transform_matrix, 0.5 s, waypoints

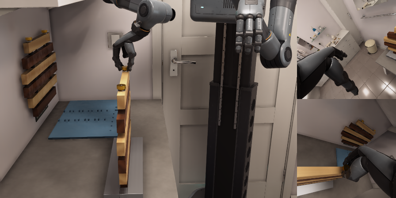R 510 -201 351, 0 0 -100, 1 -100 0, 18, tips 15 30 123, 25 62 125, 6 66 124, -14 42 57. L 510 216 464, 0 0 -100, -94 -33 0, 96, tips 17 13 122, 29 -106 123, 6 -107 125, -18 -107 121. Camera 1424 490 627, -79 -51 -33, -54 84 -2
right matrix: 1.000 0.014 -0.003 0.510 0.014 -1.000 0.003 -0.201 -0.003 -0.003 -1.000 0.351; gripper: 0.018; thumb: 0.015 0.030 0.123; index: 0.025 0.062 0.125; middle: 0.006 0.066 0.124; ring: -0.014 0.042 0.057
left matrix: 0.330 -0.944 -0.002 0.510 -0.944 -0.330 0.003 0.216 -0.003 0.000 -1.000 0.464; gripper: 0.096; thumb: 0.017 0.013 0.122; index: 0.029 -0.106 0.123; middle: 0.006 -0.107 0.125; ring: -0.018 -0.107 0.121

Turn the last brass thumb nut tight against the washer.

right matrix: 0.765 0.644 0.003 0.510 0.644 -0.765 0.004 -0.200 0.005 -0.001 -1.000 0.352; gripper: 0.024; thumb: 0.015 0.027 0.124; index: 0.025 0.066 0.125; middle: 0.006 0.068 0.124; ring: -0.013 0.042 0.057
left matrix: 0.330 -0.944 -0.001 0.509 -0.944 -0.330 0.003 0.216 -0.003 0.000 -1.000 0.464
